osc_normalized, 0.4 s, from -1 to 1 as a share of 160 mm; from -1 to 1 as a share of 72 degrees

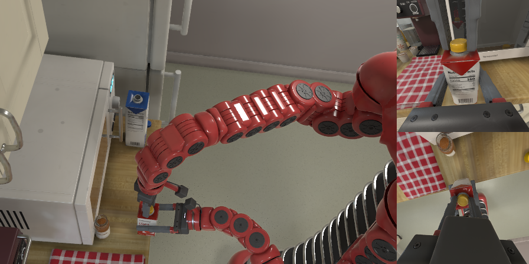R 659 43 172, 0 1 -100, -32 -95 -1, 26. L 674 43 102, 97 -2 -26, -2 -100 0, 54. Camera 644 564 1280, -8 -58 -81, -99 -5 14

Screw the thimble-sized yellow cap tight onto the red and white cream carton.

[0.000, -0.001, -0.005, 0.002, 0.000, -0.561, 1.00, 0.000, 0.001, 0.000, 0.000, 0.000, 0.000, -0.23]
